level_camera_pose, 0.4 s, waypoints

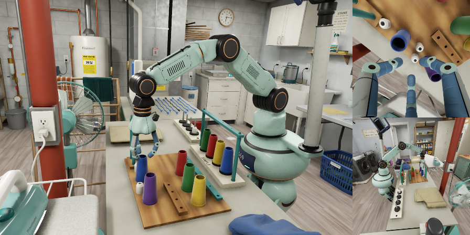R -103 379 769, 1 100 1, 55 0 -84, 39, tips 0 -28 146, 23 13 147, -24 14 147. Base. Camera 525, 2 29 96, 100 -5 0
R474595442501600501555500416039t500500500i500500500m500500500 B500500500

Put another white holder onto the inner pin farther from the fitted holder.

R474610433500600500559500419039
